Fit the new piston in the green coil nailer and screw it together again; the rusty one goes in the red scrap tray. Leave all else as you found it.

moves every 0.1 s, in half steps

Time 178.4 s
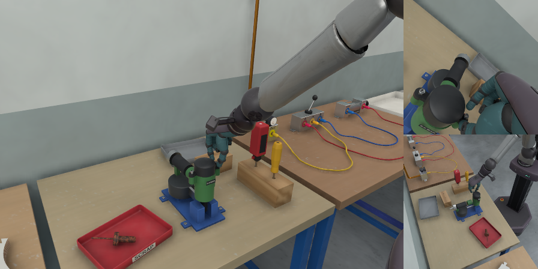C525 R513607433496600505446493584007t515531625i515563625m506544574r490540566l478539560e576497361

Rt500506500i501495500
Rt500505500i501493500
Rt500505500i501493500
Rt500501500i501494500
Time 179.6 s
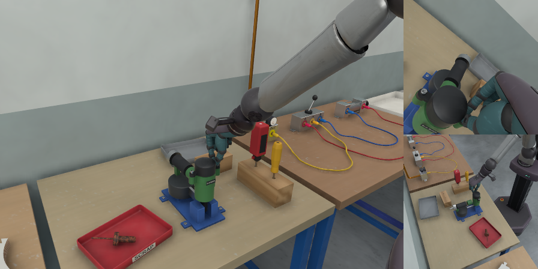C525 R513607433496600505446493584000t516540624i517553625m506544569r491540560l479539555e576497361

Ri501493497m500500497
Rt500506498i500495498m500500499
Rt500499499i500502499m500500502r500500502l501500502
Rt500491500i499510501m500500505r500499506l500499504
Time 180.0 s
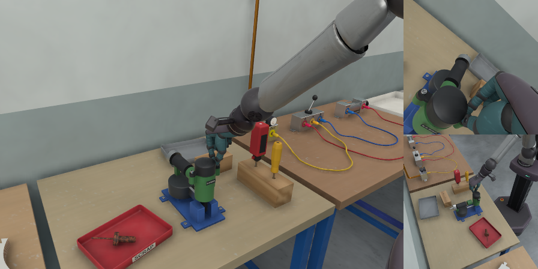C525 R513607433496600505446493584000t515540624i517553625m507544567r491541559l479540554e576497361

Rt500488501i499512501m500500504l500499503
Rt499488501i498512501
Rt500494500i499506500m500500502r499500502l500500502
Rt500498500m500500502
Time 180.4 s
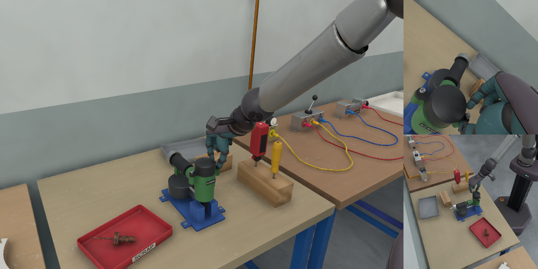C525 R513607433496600505446493584012t515528625i515566625m507544571r490540565l479539557e576497361

Rm500500502r500500502
Rm500500502l500500502
Ri500499500
hold
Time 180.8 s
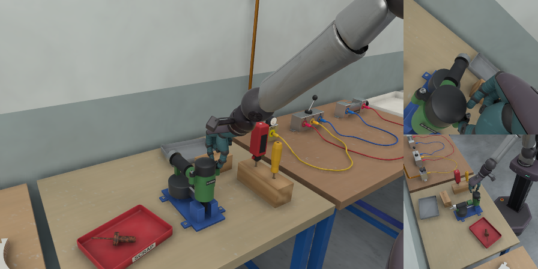C525 R513607433496600505446493584012t515528625i515566625m507544574r490540566l478539559e576497361

hold
hold
hold
hold
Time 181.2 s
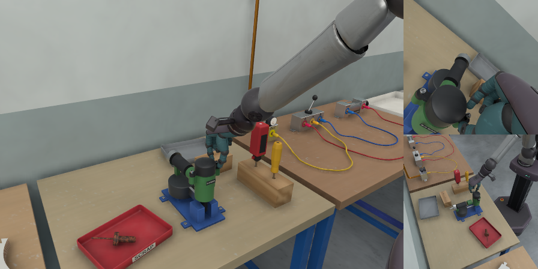C525 R513607433496600505446493584012t515528625i515565625m507544574r490540566l478539560e576497361

hold
hold
hold
hold
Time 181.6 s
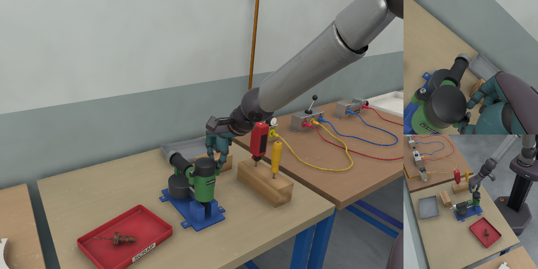C525 R513607433496600505446493584012t515528625i515565625m507544574r490540566l478539560e576497361

hold
hold
hold
hold
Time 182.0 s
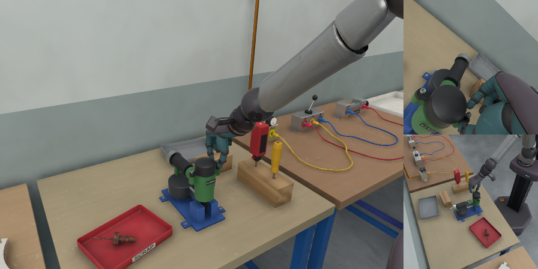C525 R513607433496600505446493584012t515528625i515565625m507544574r490540566l478539560e576497361

hold
hold
hold
hold
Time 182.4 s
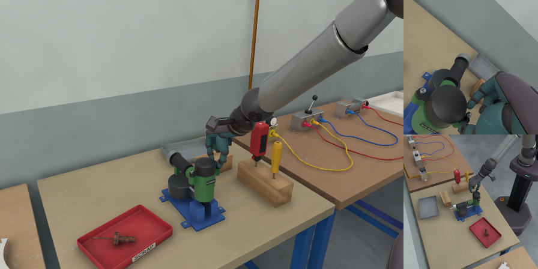C525 R513607433496600505446493584012t515528625i515565625m507544574r490540566l478539560e576497361

hold
hold
hold
hold
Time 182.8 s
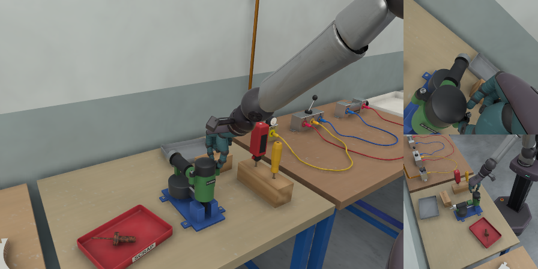C525 R513607433496600505446493584012t515528625i515565625m507544574r490540566l478539560e576497361

hold
hold
R506500499
R510502500
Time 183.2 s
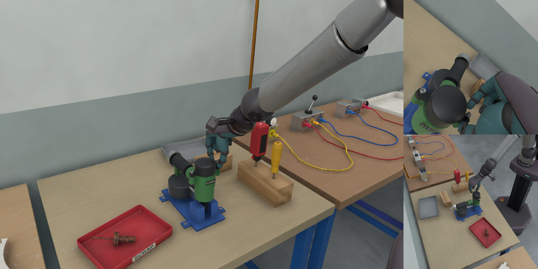C525 R513607433496600505446493584012t515528625i515565625m507544574r490540566l478539560e576497361

R511502498
R511500498
R509500495
R507498493
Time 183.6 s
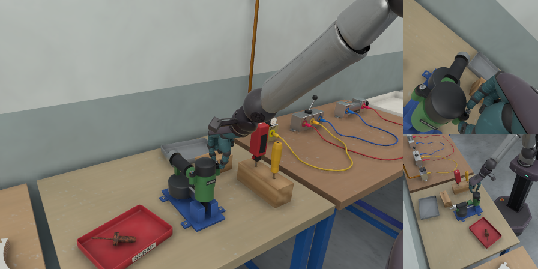C525 R515607433496600505446493584012t515528625i515565625m507544574r490540566l478539560e576496360

R505498493
R503498492
hold
R503500496
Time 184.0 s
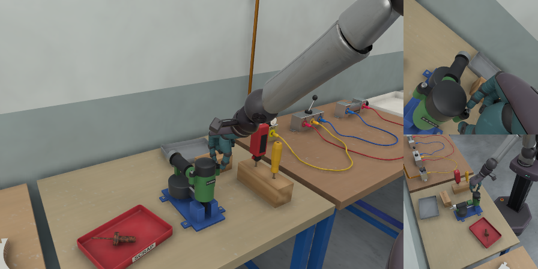C525 R515607432496600505446493584012t515528625i515566625m507544574r490540566l478539560e576496359

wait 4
Ri500498500
R505500497
hold
Ri500497499
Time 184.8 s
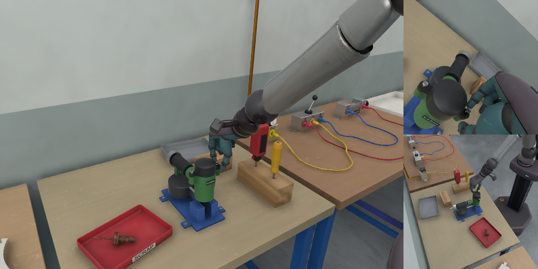C525 R515607431496600505446493584012t515528625i515566626m507544574r490540566l478539560e576496359

hold
R502498500
hold
hold
Ri500501500
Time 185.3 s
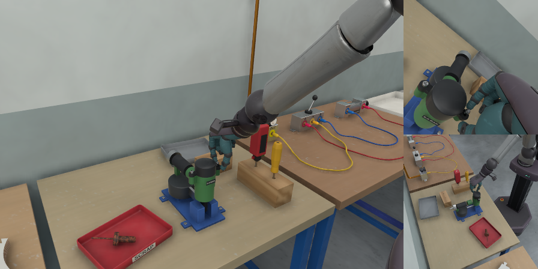C525 R515607431496600505446493584011t515528625i515564625m507544574r490540566l478539560e576496359

hold
hold
hold
hold
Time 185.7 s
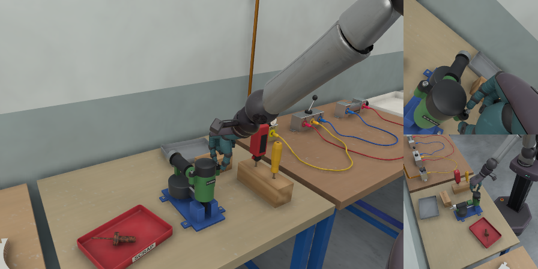C525 R515607432496600505446493584012t515528625i515565625m507544574r490540566l478539560e576496359

hold
hold
hold
hold
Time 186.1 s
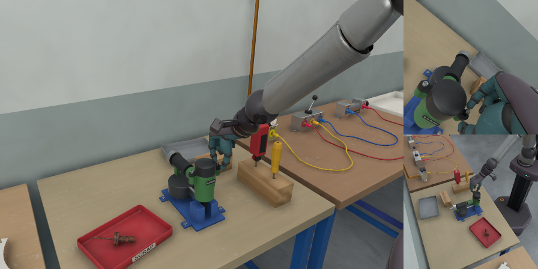C525 R515607432496600505446493584012t515528625i515565625m507544574r490540566l478539560e576496359

hold
hold
hold
hold
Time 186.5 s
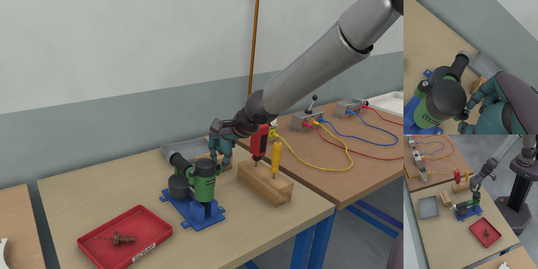C525 R515607432496600505446493584012t515528625i515565625m507544574r490540566l478539560e576496359

hold
hold
hold
hold
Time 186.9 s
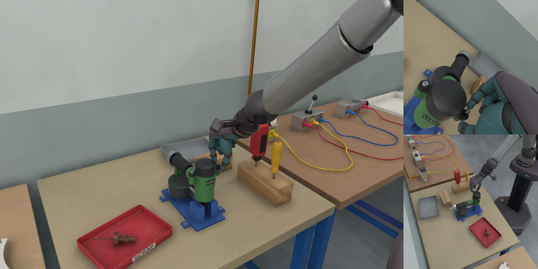C525 R515607432496600505446493584012t515528625i515565625m507544574r490540566l478539560e576496359

hold
hold
hold
hold
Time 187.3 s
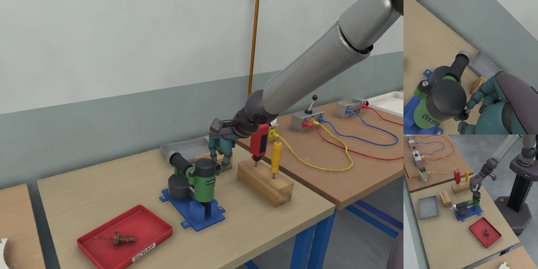C525 R515607432496600505446493584012t515528625i515565625m507544574r490540566l478539560e576496359

hold
hold
hold
hold
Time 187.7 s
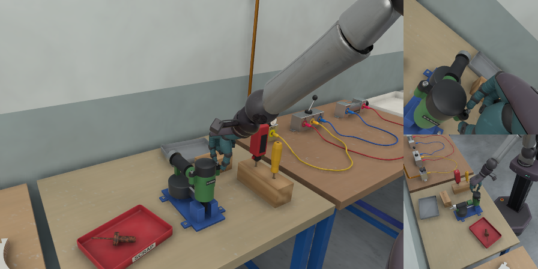C525 R515607432496600505446493584012t515528625i515565625m507544574r490540566l478539560e576496359

hold
hold
hold
hold
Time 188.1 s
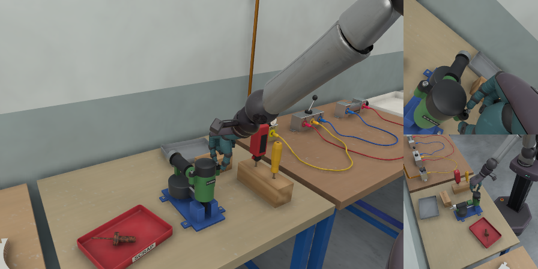C525 R515607432496600505446493584012t515528625i515565625m507544574r490540566l478539560e576496359

hold
hold
hold
hold
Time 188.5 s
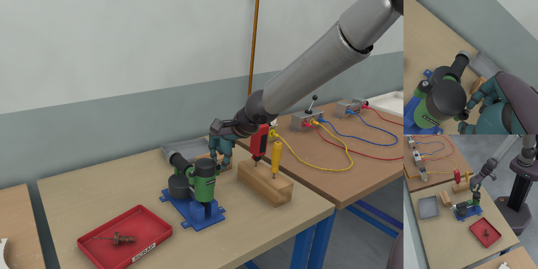C525 R515607432496600505446493584012t515528625i515565625m507544574r490540566l478539560e576496359

hold
R502492500
R502486500
R502480500
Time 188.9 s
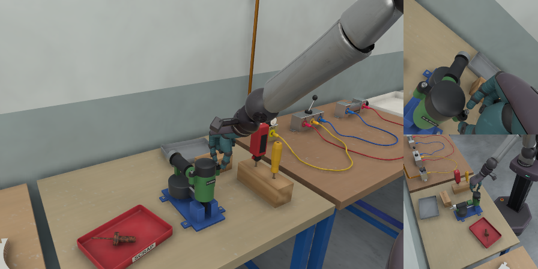C525 R515606432496600505446493584012t515528625i515565625m507544574r490540566l478539560e577496359

R503480496
R504484490
R508490487
R511496484
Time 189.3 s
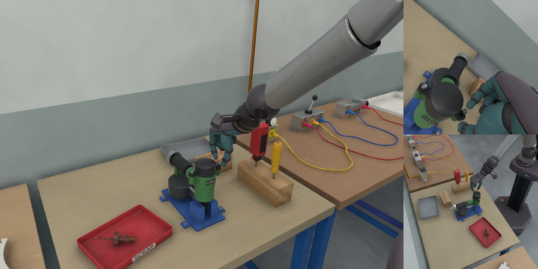C525 R516604430496600505446493584012t515528625i515565625m507544574r490540566l478539560e579495358

R511500484
hold
hold
hold
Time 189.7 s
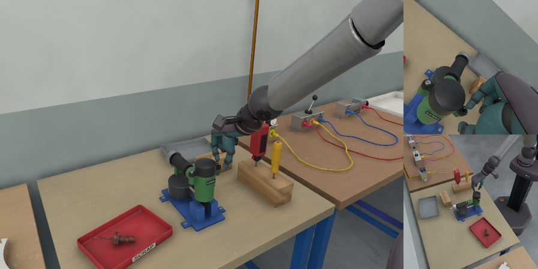C525 R517604429496600505446493584012t515528625i515565625m507544574r490540566l478539560e579494356

hold
hold
R502498498
hold
